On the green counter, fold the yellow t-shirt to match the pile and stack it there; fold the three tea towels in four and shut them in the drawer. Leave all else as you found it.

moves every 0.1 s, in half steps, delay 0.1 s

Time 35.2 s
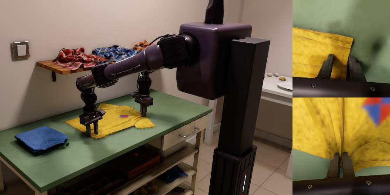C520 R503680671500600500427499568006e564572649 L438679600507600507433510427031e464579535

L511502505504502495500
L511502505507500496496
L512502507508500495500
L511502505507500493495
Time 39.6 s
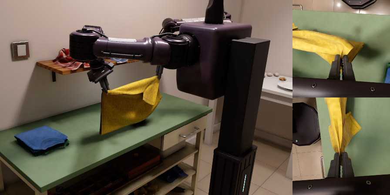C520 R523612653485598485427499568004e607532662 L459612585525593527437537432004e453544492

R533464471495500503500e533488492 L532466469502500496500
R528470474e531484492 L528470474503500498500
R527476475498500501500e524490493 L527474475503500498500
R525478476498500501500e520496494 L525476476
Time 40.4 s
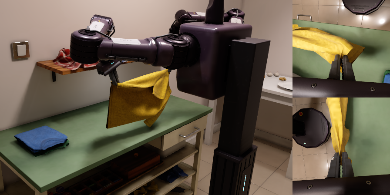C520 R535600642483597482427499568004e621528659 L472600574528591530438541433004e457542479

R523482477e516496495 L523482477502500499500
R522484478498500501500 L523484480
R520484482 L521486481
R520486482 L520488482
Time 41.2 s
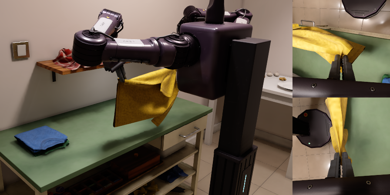C520 R543594634482597482427499568004e630528656 L480593566528591531438542433004e460542471

L503498498
hold
hold
R503498498498500501500
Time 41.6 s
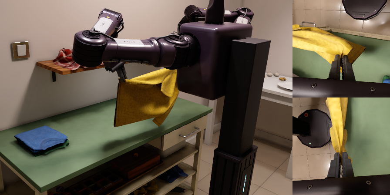C520 R544593634482597481427500568004e630526655 L481593565530590531438543434004e461542471

hold
hold
hold
R502500499
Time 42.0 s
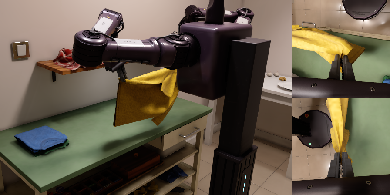C520 R544593634482596481427500568004e631527655 L481593565529590531438543434004e461542471

hold
hold
hold
hold
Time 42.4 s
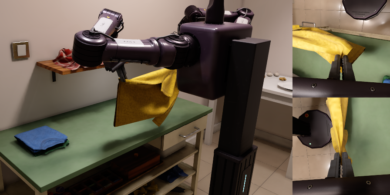C520 R544593634482596481427500568004e631527655 L481593565530590531438543434004e461542471

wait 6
R498500501502500499500 L498500501
R494502506 L493502504
R489504512502500499500 L488504510
R484508515502500499500 L484508515499498503500
R480510518502500499500 L480510518
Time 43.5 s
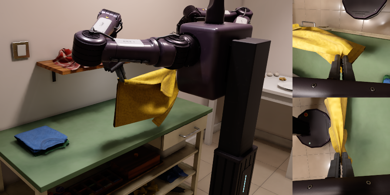C520 R542594635483597481427500568004e629526656 L479594567530590531438543434004e460542472

R479510519502500499500 L480510520
R480512520503500498500 L480512520e492490524
R480514520 L479514519498500501500e491484523
R479516519503502501500 L478514517499500503500
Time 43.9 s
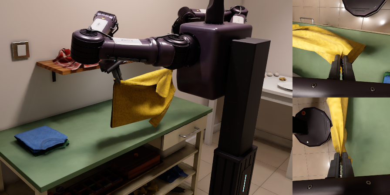C520 R537597640484597483426500568004e623524657 L474596572529591530438542433004e458541477

R479518519504502502500 L479518519501500504500
R480522520506500501500 L480522520503500505500
R480526520506500501500 L480526520503498505500
R478530522 L477530520501498504500
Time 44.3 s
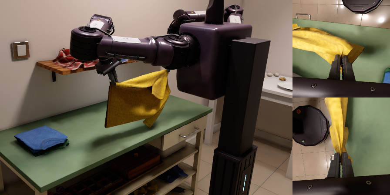C520 R532601645484598485427498568004e617524658 L469601576526592531437540434004e456541481

R475532521506500501500 L477534520501500504500
R477534523506500501500e464498504 L477536523
R478536522506502501500 L477538523502498503500
R478538522 L477538523503498505500
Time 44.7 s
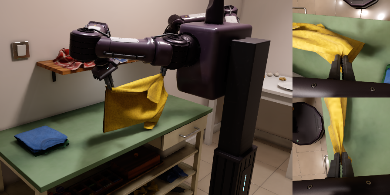C520 R527609650484598488427496568004e611524660 L464608581524592531436539433004e454542486

R478540522506500501500 L477538520502498506500
R477540523 L477538520
R475540524506502501500 L477540523502500503500
R474538522506502501500 L477540523503500505500e494506528
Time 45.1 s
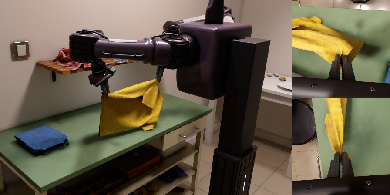C520 R521618655484598492427494568004e604526661 L458617586521592532436538433004e453545491

R475538521506500501500 L477538523502498506500
R478538522504500502500 L477536523502498506500
R477538523504500502500 L477538523501500504500
R475536524504500502500 L477538523501500504500
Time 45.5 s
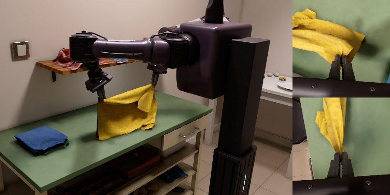C520 R515627660483598495427491568004e596529662 L452627592517593533435536433004e452547496

R475538524504500502500e468534502 L475538524502498506500
R475540524505502504500 L474538522502498506500
R475540524 L475540524501500504500
R475538524504500502500 L475540524499500506500
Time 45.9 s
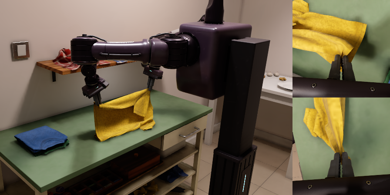C520 R509636666482598498428488568004e590536662 L446636598514593534434534433004e451550503

R475540524506500501500 L475540524500498507500e501510545
R475540524506500501500 L475540524502498506500
R477538523504500502500 L477538523502498506500
R477536523505502504500 L478538522
